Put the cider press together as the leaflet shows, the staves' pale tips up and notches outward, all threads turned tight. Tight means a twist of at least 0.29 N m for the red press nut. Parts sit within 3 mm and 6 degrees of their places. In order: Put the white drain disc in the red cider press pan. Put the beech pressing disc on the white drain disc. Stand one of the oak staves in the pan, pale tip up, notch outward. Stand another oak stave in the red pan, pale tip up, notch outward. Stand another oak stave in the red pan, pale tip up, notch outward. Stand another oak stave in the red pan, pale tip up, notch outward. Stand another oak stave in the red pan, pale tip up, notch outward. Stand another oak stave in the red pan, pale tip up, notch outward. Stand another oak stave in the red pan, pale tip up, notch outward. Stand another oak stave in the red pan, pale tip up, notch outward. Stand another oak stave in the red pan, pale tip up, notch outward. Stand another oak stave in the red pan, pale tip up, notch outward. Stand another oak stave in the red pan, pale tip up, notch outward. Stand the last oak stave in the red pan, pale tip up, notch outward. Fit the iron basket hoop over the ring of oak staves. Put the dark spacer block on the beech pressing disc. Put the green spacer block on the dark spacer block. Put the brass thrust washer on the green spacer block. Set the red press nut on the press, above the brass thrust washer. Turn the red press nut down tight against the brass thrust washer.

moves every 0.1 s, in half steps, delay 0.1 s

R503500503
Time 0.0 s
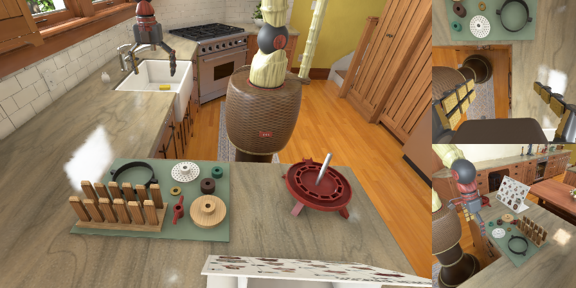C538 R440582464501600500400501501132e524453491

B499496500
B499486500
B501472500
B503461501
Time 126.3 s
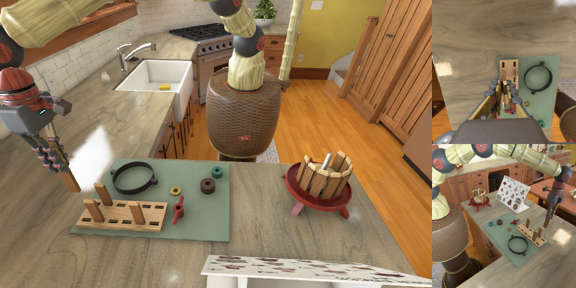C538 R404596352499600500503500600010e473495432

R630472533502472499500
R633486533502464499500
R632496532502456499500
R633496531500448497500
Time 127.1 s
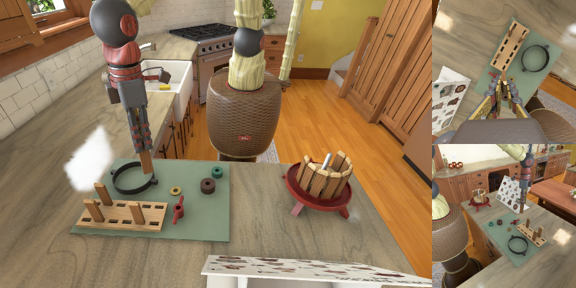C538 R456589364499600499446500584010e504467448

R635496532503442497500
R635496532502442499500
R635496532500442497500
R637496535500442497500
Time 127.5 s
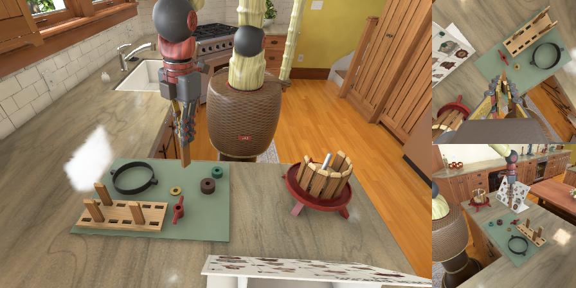C538 R483588371499600500417499556010e518460457

R636494534500444497500
R636494534502444499500
R636496534502442499500
R637496532502442499500
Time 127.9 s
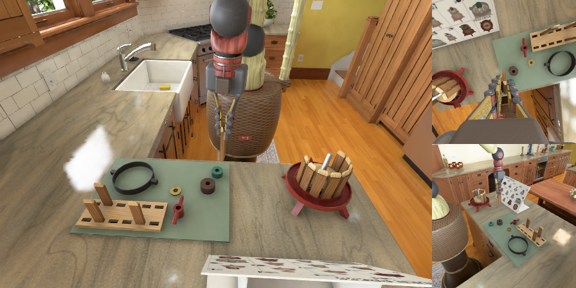C538 R510587377499600500402499519010e528456466

R637496532502442496500
R637496532502442496500
R637496532500442497500
R637496532502442499500
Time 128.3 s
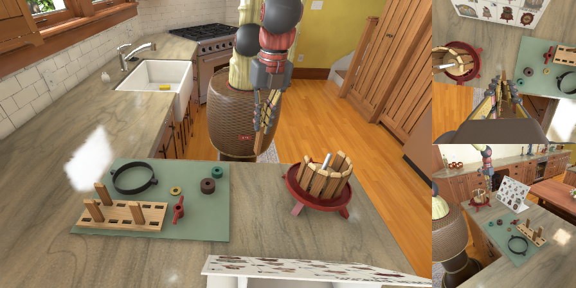C538 R537587384499600500402499479010e536454473

R639494534502442499500
R639496534502442496500
R639500534502444496500
R639508534500448497500
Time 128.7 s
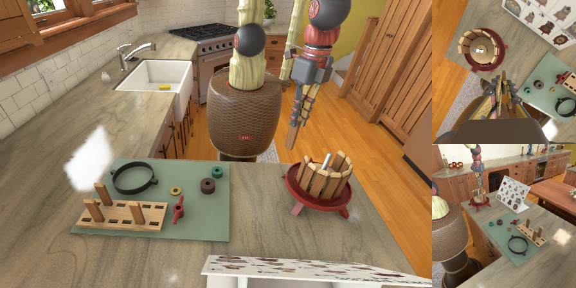C538 R564585390499600500419499442010e542453477

R636520534502454499500
R632536532502462499500
R619562529502470496500
R601588526502478496500
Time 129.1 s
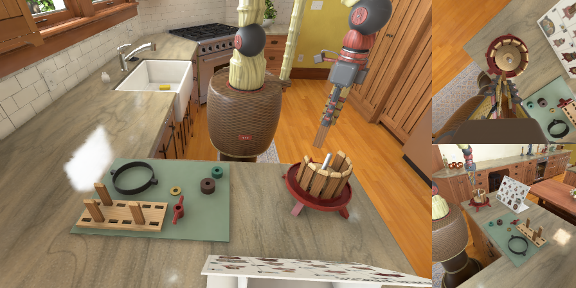C538 R590590396498600500440499420010e550454474

R568606517500488497500
R538608508499494498500
R515590506
R507562505
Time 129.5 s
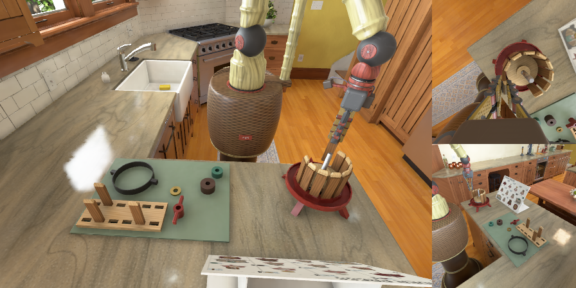C538 R601610398498600501447500415010e562462463

R504532505
hold
hold
R504502502
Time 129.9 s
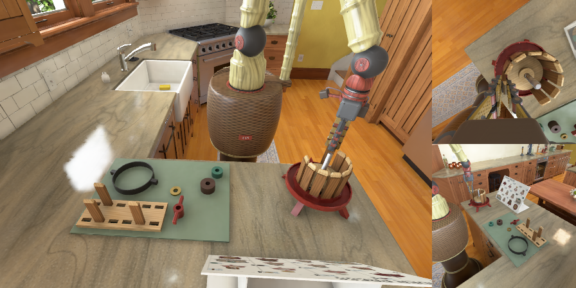C538 R601616399499600500447500415010e564465459

hold
R503506500
R503510497502500499500
R503512497
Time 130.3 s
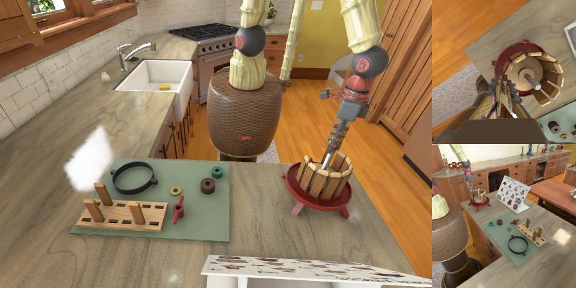C538 R601617398499600500447500415010e565466459

R503512497
R501512502
R503514503
R503512503
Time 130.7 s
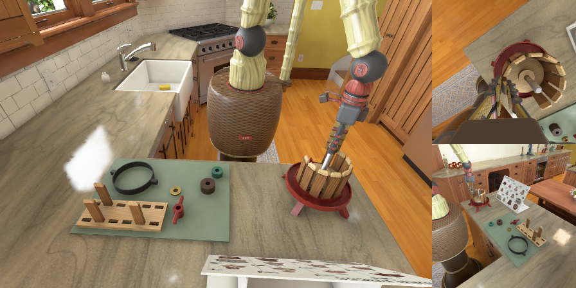C538 R601619398500600501447501415010e565467457

R503512503
R503512503
R503514503
R504514502
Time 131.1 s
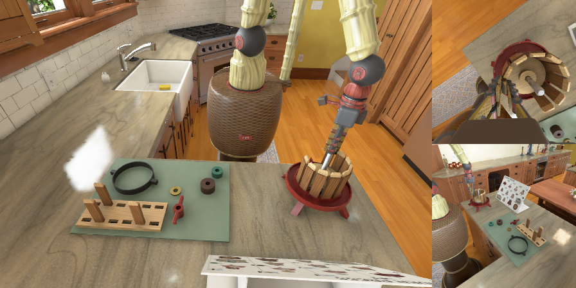C538 R601621398500600501447501415010e566468455

R503514503
R501502504
R503502503
hold
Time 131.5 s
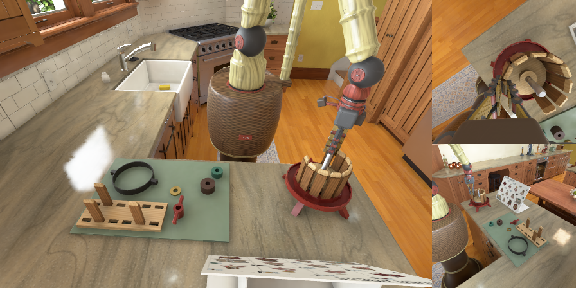C538 R601622398500600501447501415010e566469455

hold
R503502503
hold
R503502503498500501514
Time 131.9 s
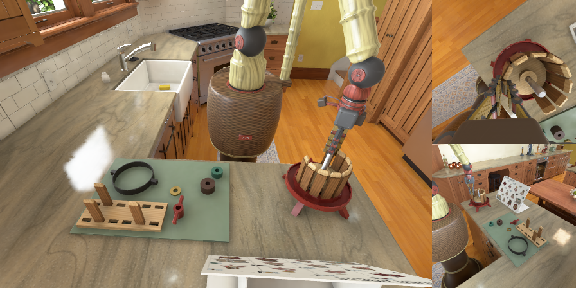C538 R601622398500600501447501415010e567469455

hold
hold
hold
hold
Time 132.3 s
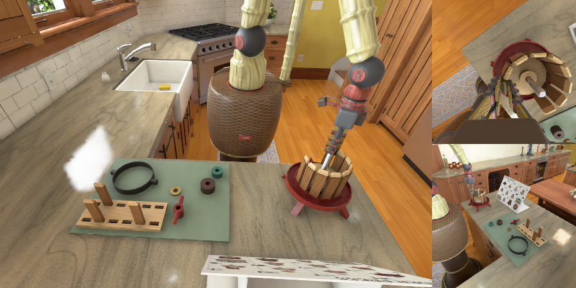C538 R601622398500600501447501415016e567469455

hold
hold
R504486505
R503462503
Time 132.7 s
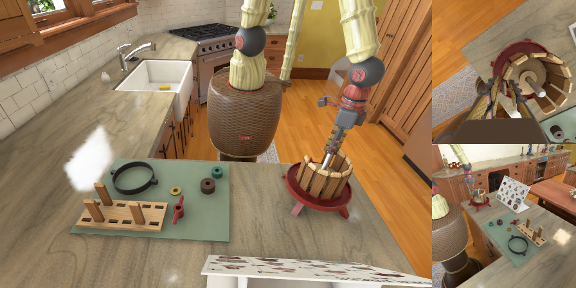C538 R601622398500600501447501415024e567469455

R497432500
R486412499500500500504
R456416490500498500500
R416438476501496502500
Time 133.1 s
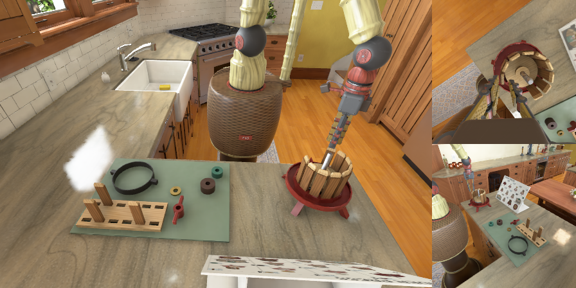C538 R599608397500600501447501415024e561463461

R385470467501494502500
R373494461501492502500
R370506461500488503500
R369508462500486503500
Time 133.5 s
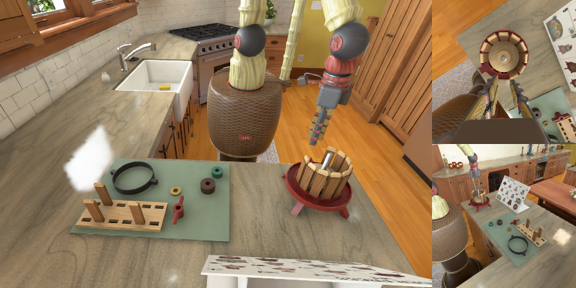C538 R576602390501600501451502413028e551458465

R367508464498486504500
R367510464498486504500
R369510462498486504500
R369510462500486503500
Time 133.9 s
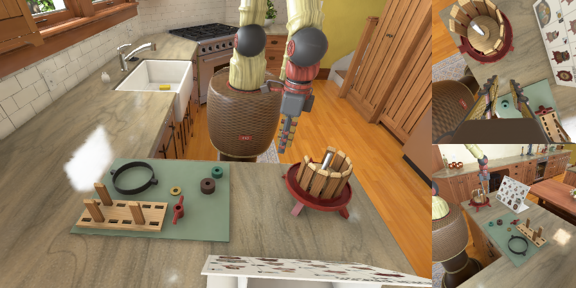C538 R549604382501600501460501408028e542459461

R368510461500486503500
R367510464498486504500
R366510462497484503500
R367510464497484503500
